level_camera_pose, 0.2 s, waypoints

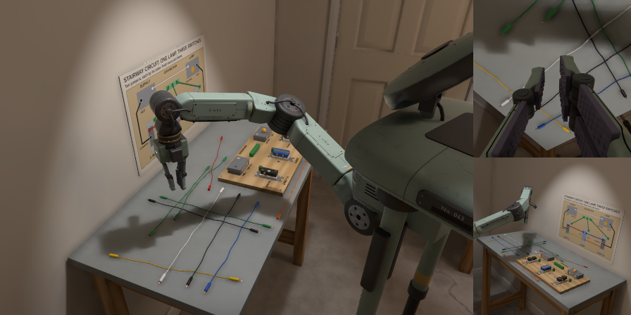R -193 642 876, 1 100 0, 87 -1 49, 16. Base. Camera 823, -1 54 84, 100 2 0
R452660469501600500587499549016 B500500500

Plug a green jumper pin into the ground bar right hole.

R439664462500600500600500508016
